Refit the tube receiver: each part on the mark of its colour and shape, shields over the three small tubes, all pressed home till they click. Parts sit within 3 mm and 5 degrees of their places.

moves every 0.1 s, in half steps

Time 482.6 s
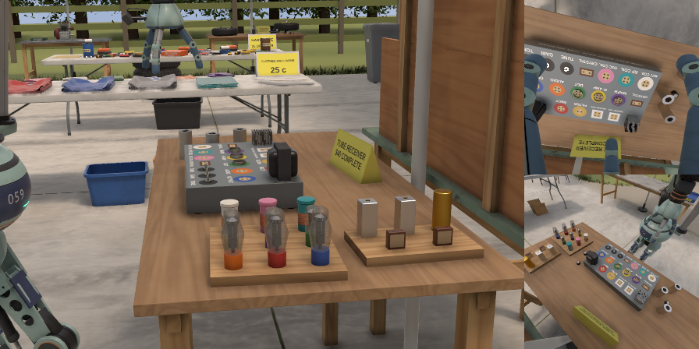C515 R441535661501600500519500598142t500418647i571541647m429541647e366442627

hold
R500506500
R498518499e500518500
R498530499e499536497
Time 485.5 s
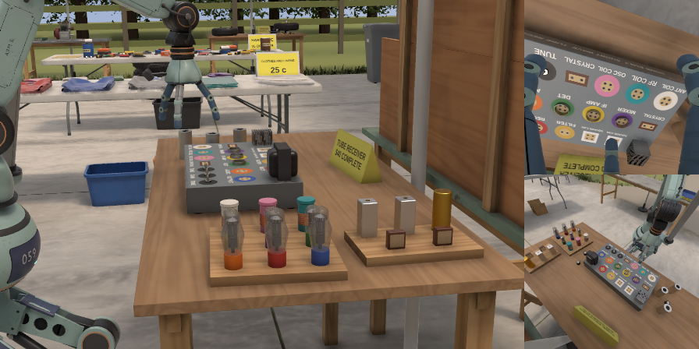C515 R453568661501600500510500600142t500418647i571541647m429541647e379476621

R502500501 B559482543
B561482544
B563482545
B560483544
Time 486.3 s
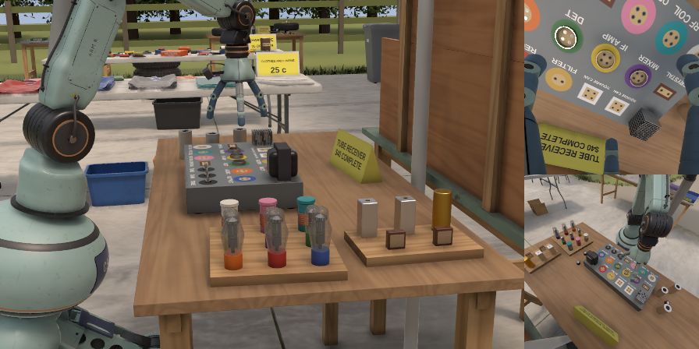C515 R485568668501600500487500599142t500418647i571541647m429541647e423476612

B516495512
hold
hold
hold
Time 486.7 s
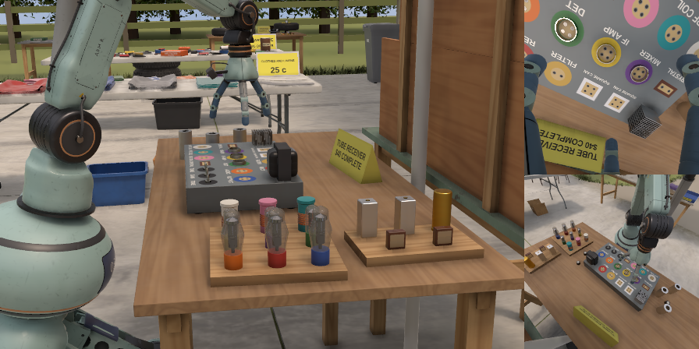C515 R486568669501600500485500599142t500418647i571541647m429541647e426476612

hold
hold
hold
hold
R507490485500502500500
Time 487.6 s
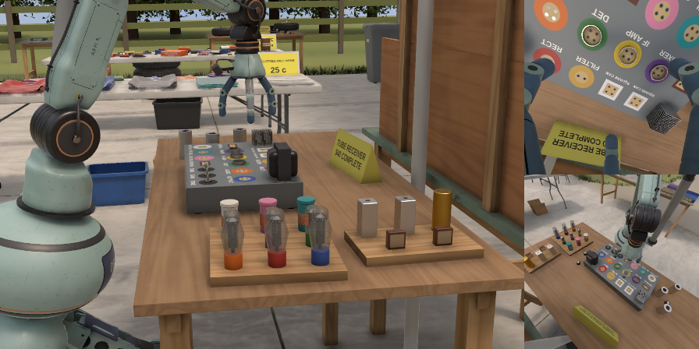C515 R492565657501600501492499600127t500428647i562536647m438536647e425475607

R547500410500518500500t500506500i491495500m509495500
R547504410498516499500t500506500i490495500m510495500
R547504410498516499500t500506500i490494500m510494500
R550506409498518499500t500507500i490494500m510494500
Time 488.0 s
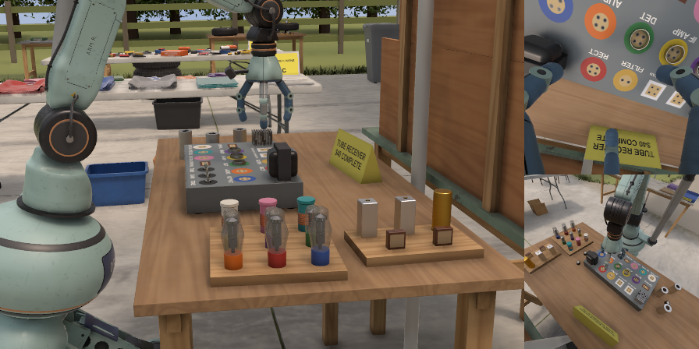C515 R502565637500600501505499600105t500436647i551530647m449530647e426475604

R550506409498518499500t500507500i490494500m510494500
R549506411500516500500t500508500i490494500m510494500
R547504412500516500500t500508500i490494500m510494500
R548504408498516499500t500509500i490494500m510494500
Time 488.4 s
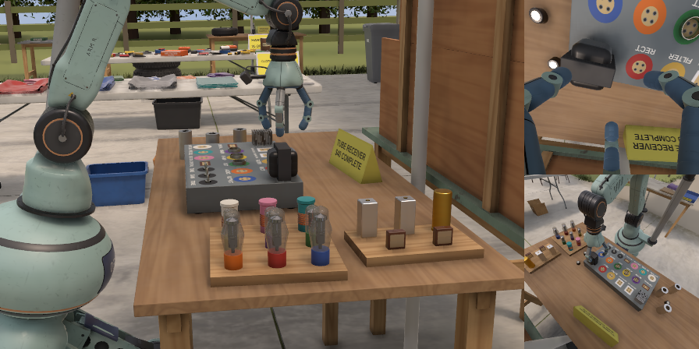C515 R513566617500600501518499598081t500445647i539523647m461523647e431477601

R547506410498516499500t500509500i491495500m509495500
R547506410498516499500t500510500i495497500m505497500
R549504411498516499500t500512500i496498500m504498500
R549506411498518499500t500505500
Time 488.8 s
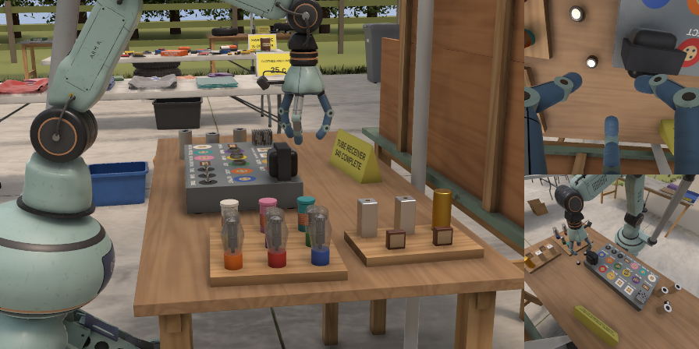C515 R523567597500600501529499596061t500458647i532518647m468518647e440481597

R548506408498518499500t500511498i484491495m516491495
R547506410498516499500t500505500i499500500m501500500
R547506410498516499500t500512497i489493496m512493496
R549508411500516500500t500500501i507504502m493504502
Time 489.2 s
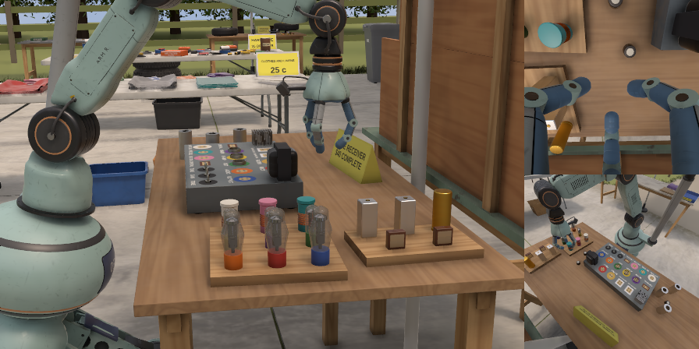C515 R534569578500600500541500591044t500467646i524514645m476514645e450488591

R550508409501516498500
R547512410499516497500
R544518413498516499500
R544530420498516499500t500499500m498501500
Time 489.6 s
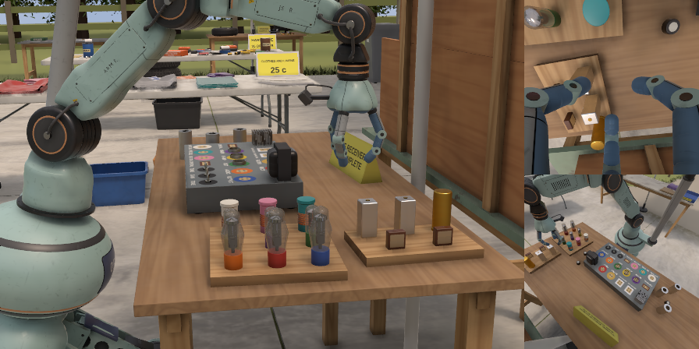C515 R544571558500600501552500585052t500466647i529517647m471517647e461499581

R539538429498514499500
R526540452500508500500
R512538475500504500500
R504524493499502497500
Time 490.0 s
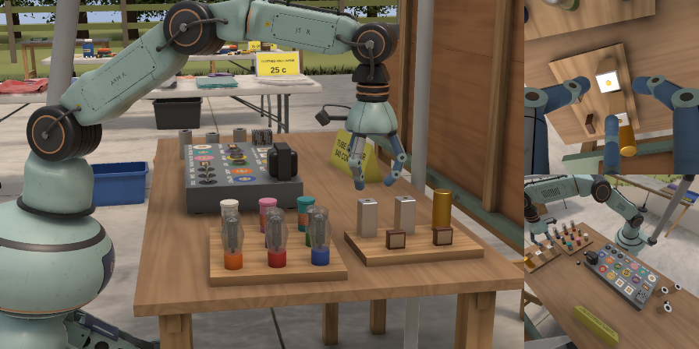C515 R550580546499600501558500581054t500465647i530517647m470518647e468510574

hold
hold
hold
R497512497499500502500
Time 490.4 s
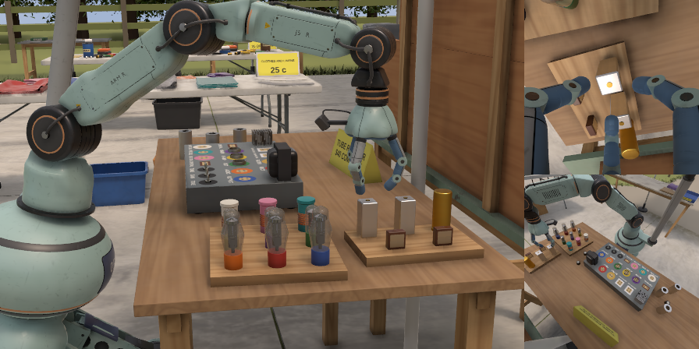C515 R550581546500600500559500581054t500465647i530517647m470518647e468509575

R494524492t500505500i495497500m504497500
R496534492
R497534497t500505500m504497500
R498534499t500501500m501499500
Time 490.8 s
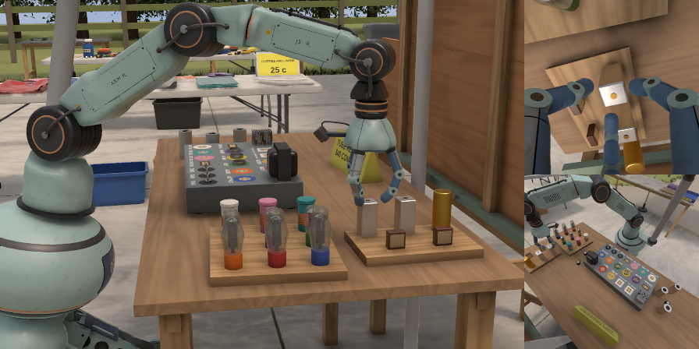C515 R549587545500600500559500581044t500470647i525515647m473515647e468510574

R500528500t500505499i494497498m506497498
R500518500t500501500i499500500m501500500
Rt500505499i494496498m507497498
Rt500500501i502501501m500500501
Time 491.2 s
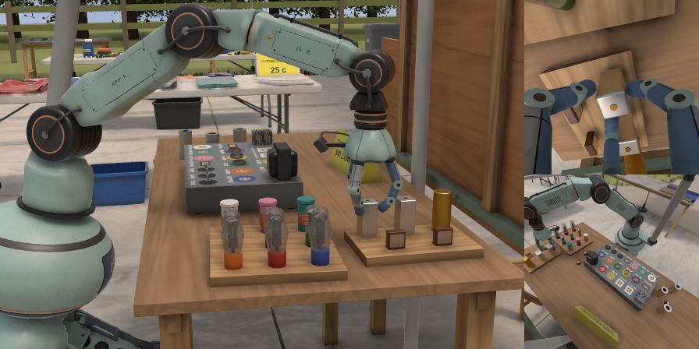C515 R549591545500600500559500581037t500473646i522513646m477513646e469511574

Rt500504501i497498501m503498501
Rt500502499i498499499m501499499
Rt500507497i491494496m509495496
Rt500511495i485491493m514492493
Rt500512495i485491493m515491493
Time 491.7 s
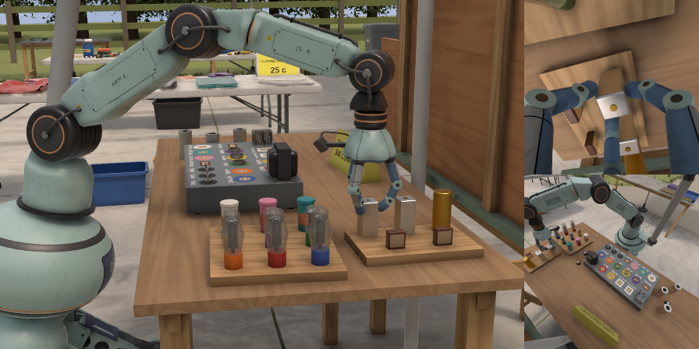C515 R549591545500600500559500581033t500474646i520512646m479513645e469511574

Rm514492494
Ri487492494
hold
Rm513491494
R500496500
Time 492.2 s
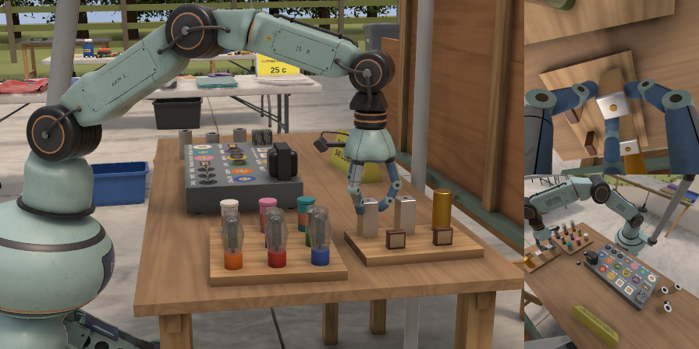C515 R549591545500600500559500581033t500475646i520512646m479513645e469511574

R500484500
R501468504
R500462521
R499462542
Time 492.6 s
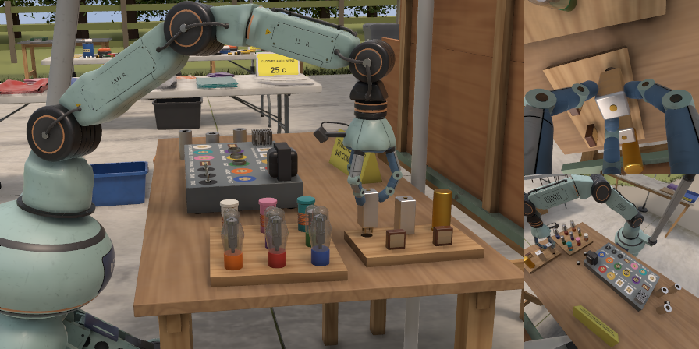C515 R549586547500600500559500581033t500475646i520512646m479512645e468509575

R497470570500502500500
R492476590
R489480601
R488484605500502500500
